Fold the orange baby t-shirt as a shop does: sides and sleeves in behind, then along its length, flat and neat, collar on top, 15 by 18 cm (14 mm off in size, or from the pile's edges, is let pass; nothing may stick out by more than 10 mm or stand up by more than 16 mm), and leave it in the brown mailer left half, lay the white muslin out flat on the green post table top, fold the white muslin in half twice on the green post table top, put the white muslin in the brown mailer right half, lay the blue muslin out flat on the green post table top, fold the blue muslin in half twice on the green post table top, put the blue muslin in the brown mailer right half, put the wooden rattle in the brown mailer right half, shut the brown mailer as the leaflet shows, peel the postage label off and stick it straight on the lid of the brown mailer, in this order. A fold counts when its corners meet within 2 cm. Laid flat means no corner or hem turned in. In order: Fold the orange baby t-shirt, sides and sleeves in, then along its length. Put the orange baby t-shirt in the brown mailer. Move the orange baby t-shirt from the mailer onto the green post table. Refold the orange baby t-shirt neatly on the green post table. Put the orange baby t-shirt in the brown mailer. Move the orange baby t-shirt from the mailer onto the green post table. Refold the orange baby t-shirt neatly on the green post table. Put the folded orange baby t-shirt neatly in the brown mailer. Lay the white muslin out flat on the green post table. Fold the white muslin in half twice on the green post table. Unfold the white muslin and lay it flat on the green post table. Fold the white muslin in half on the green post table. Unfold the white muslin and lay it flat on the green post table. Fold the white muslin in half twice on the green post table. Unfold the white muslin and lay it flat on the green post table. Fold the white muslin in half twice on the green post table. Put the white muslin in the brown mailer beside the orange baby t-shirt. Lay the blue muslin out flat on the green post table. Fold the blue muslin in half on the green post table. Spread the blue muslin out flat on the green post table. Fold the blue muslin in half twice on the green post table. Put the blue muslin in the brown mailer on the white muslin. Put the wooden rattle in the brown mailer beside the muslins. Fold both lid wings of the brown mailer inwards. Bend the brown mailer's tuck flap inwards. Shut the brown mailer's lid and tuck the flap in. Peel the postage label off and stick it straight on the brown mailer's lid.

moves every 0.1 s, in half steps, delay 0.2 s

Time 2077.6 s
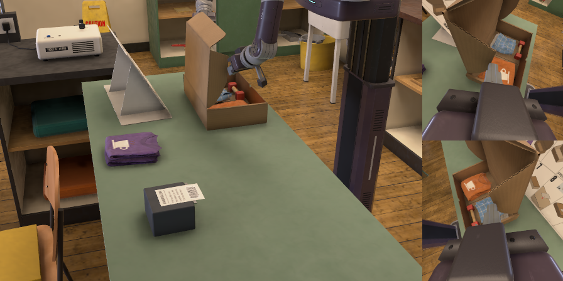C528 R496654753500557418400500500000e525559794 L519654666459558571586500550000e560556638

R519512505 L519512505
R517510505 L517510505
R515510503 L515510505
R511508502 L513508504
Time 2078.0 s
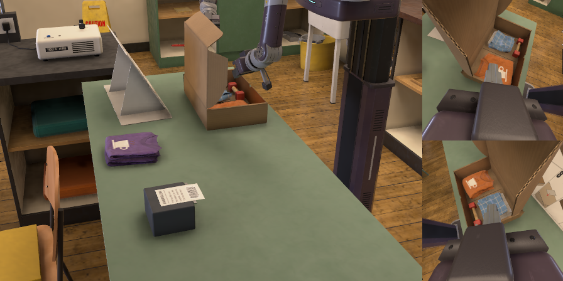C528 R500657754500557418400500500000e526561796 L523657667459557571586500550000e561558637

R507504503
R504500501
hold
hold
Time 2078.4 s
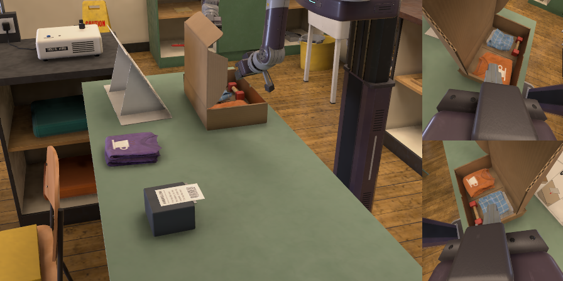C528 R501659754500557418400500500000e526562796 L524659668459558571586500550000e561559637

hold
hold
L504500499
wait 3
R501496504502506500500 L501496496500496498500
R497494507504512499510 L502494491498490498510
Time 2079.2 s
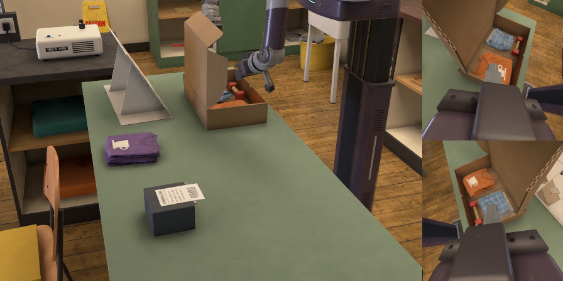C528 R501659754500557418400500500000e526562796 L524659668459558571587500550000e561559636

R496492511504516499507 L502490489495484497507
R495490515506520499500 L501488486495480497509
R493486518508522499504 L501488482495476497500
R491486518508524499508 L502486477493474495504
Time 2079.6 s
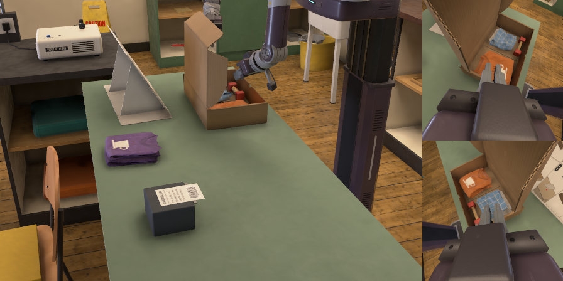C528 R500658756493560420400501510004e528558797 L524657665454560565581500558006e562555636

R492486520508526499500 L502486477493474493500
R492486520508526500504 L502486477495474495504
R492486520508526499500 L502486477493474495500
R492488520508526499504 L502488479493474495504
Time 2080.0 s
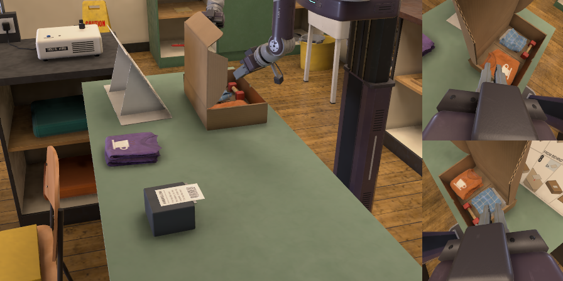C528 R497655760478564427404501529016e530551798 L524655660444564552568500573016e565549636

R491488518508526499500 L502488479493474495500
R491490516508526499504 L503490481493476493504
R492492514508526499500 L501490486495476495500
R494492511508526499503 L500492488495474495503
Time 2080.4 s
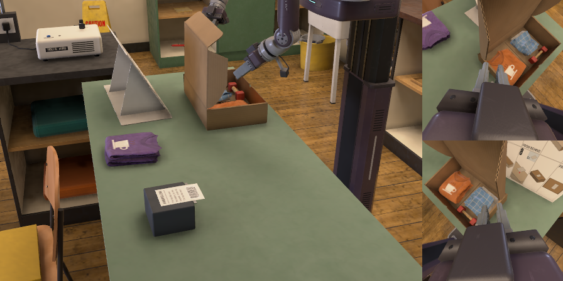C528 R495652764465569436412499548024e533545797 L524652655438569537552501585024e566544639

R495494505508526499500 L500496492495472495500
R496496499506526499503 L500498498495474497503
R497498486502524500500 L492496510498476498500
R499498474500522500500 L486498523500478500500
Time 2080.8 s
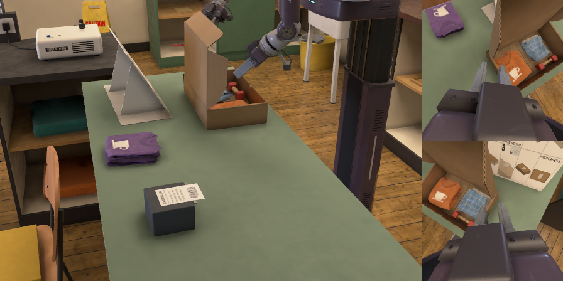C528 R493651766454573449423497564030e535542792 L524651653435572522534503594030e565541644

R501498471500518500500 L486498525500482500500
R502498479500512500500 L489498518500486500500
R504498489500506500500 Le480500514
R503496495500502502503 L501498504500498500503
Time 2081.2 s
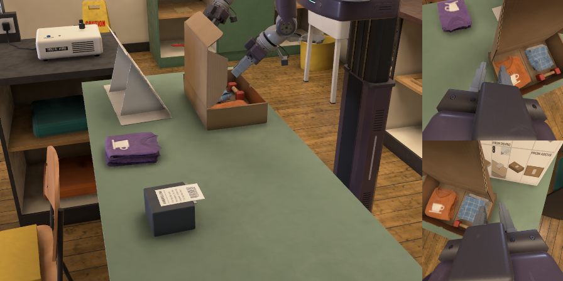C528 R493651761447573456434498575030e535541785 L520651657432573511519503598030e561541652

R502498500 L502498502
hold
hold
hold
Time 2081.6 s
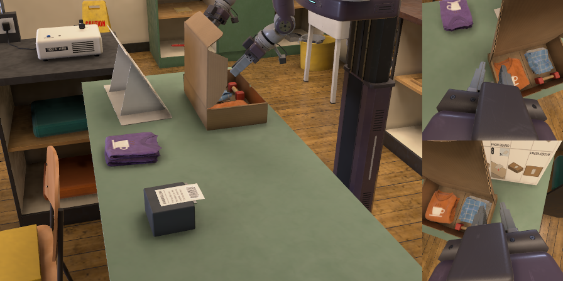C528 R493651760446573458436497577033e535541784 L520651658432573510517502599033e560540652

hold
hold
R504498499
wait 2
R502498502
hold
R502498500500500500497 L502498500500500500497
R497498496 L496498501
R493500493502500498500 L490500502
R488500490 L484500503500500498500
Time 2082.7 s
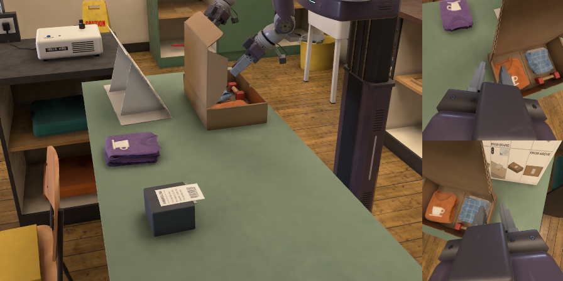C528 R493651760446573457436497577030e535541784 L520651658432573510517502599033e560540653

R485498487502500498496 L480500504499500496500
R483498483502500498500 L478500504499500496495
R481500483502500498497 L477500506499500496493
R481500483504500497500 L477500506499500496500
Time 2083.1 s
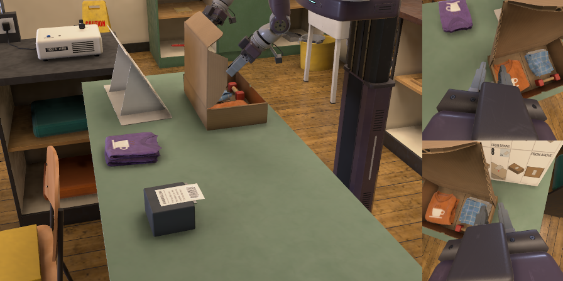C528 R489652757448574458436498577026e534541781 L516651659434574510517502598025e558540655

R483498485 L478500504
R488498488502500498500 L484500503500500498500
R493498493 L488498502
R497498496
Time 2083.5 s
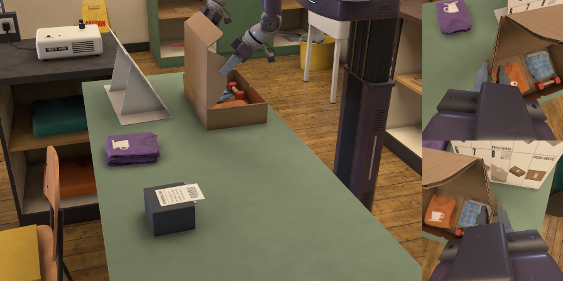C528 R485652754449576460436497576023e533541777 L510652660436576510517502598023e556540658

hold
hold
hold
R502498500500500500497 L502498500500500498497
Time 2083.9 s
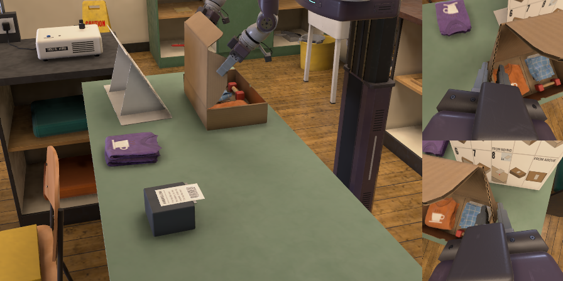C528 R484652753450576460436498577023e533541777 L509652660436576509517502598023e556540658

hold
R502498502500500500497 L502498502500500500497
L502498502500500502497
R502498500500500500497 L502498502500500500497
L502498500500500500497
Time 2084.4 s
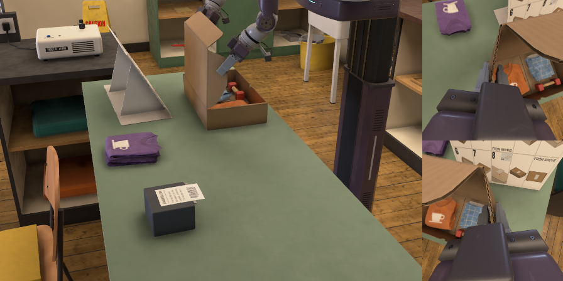C528 R484652753450577460436498576017e533541777 L509652660436577509517502598017e556540659

R502498500500500502497 L502498500498500500497
L502500500500500500497
R502498502500500500497 L502498502500500500497
L502498502500500500497
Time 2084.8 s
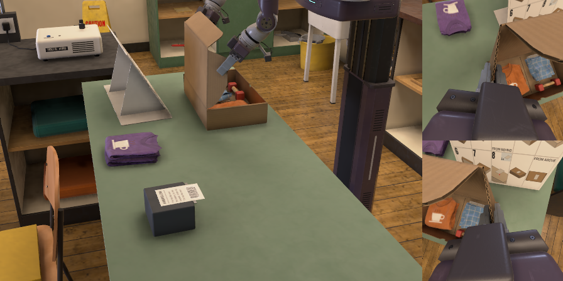C528 R484652753449576460436497577011e533541777 L509652660436577509517503598011e556540659

R504498499500500500497
hold
L502498502500500500497
R504498497500504502500 L502498502498496502500
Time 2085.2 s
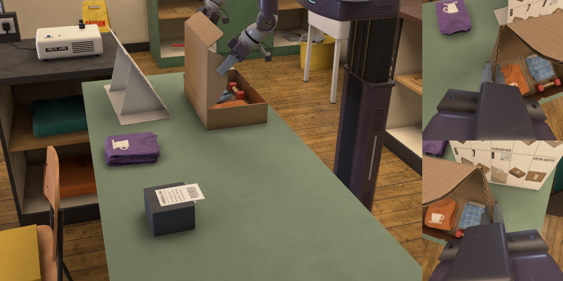C528 R484652753449576460436498577007e533541777 L509652660436577509517502599008e556540659

R507500495500508502500 L503500506498492502500
R509500494500512502500 L506500509500488502500
R511500494498514502500 L506500511500486502500
R513500492498516502500 L505500513499484504500
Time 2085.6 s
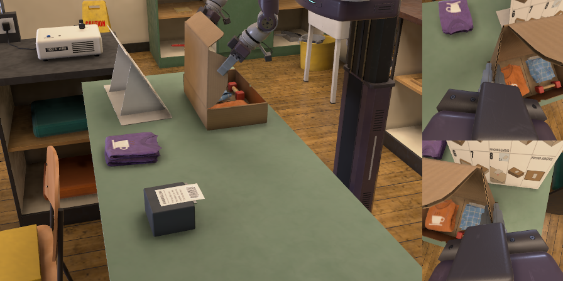C528 R484652753446576463441498580007e534541775 L509652660435576505511502599007e555540661

R514500489499520504500 L507500513499480506500
R515502491497520505500 L507500515499480506500
R517502491495518505500 L509502515499480506500
R519504492495518507500 L511504514500482508500
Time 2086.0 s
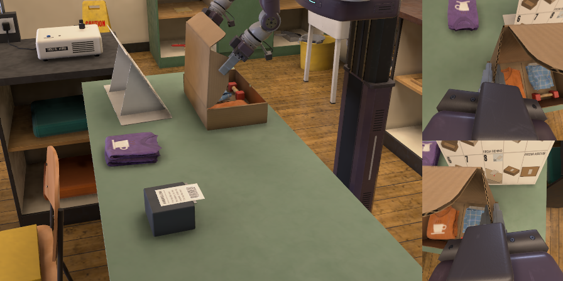C528 R486652752439573470454498589007e536542770 L510652662432573495495502600007e553542667

R519504492496518509500 L513504514500482510500
R521506494494518511500 L513506516498484513500
R521508494492514514500 L515508515499486514500e484536536
R524510496492512514500 L519510515499488516500e480542532
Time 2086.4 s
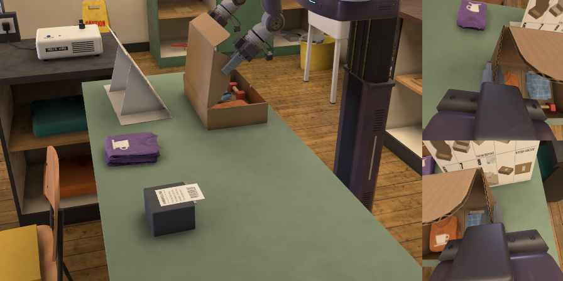C528 R489653751430568478469499595007e537546764 L512653665429568484479501598007e551546675

R524512499493510516500 L521510512497490517500
R525514501493506518500 L523514512495494517500
R527516501495502517500 L522516510495498519500
R527518503495500517500 L522516510495500519500
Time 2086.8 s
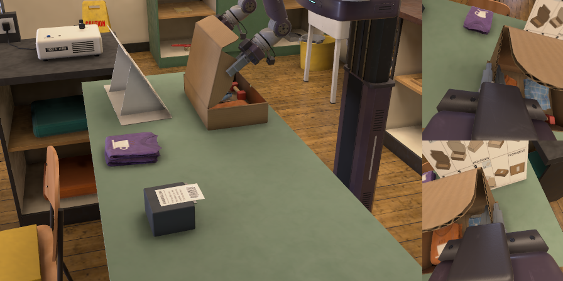C528 R494656751420558482480502598007e538555760 L516656667423558475469498595007e548557682

R525520503495500517500 L522518510495500517500
R521520502495500515500 L520518508495500515500
R519518503496498513500 L518516507494502513500
R516516501498498511500 L515512505496502511500
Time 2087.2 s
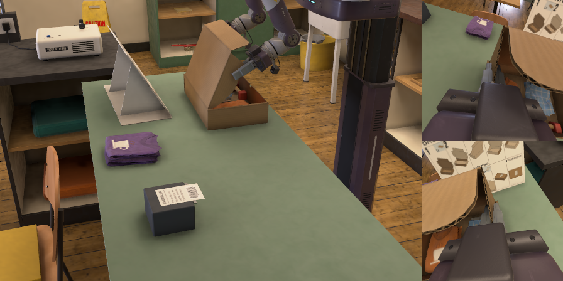C528 R498659752413545481481504598007e539567760 L521659669415545472467496594007e549571686

R514512501499498506500 L511510506497502507500
R510506500500498502500 L507504505498502502500
hold
L503500504
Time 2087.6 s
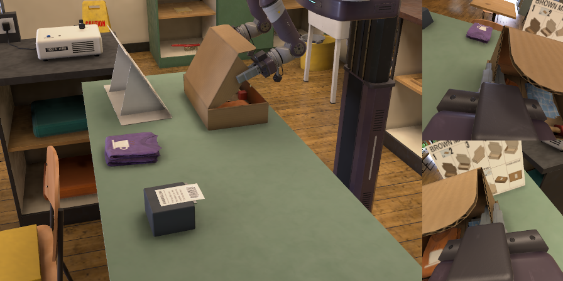C528 R501662752409536480480504598007e540574760 L523662669412537471468496595007e550578687

hold
R506504499
R508506499502498500500 L505504503500502500500
R510508500500498502500 L507506505499502504500
R512510500501500504500 L507508505499502504500
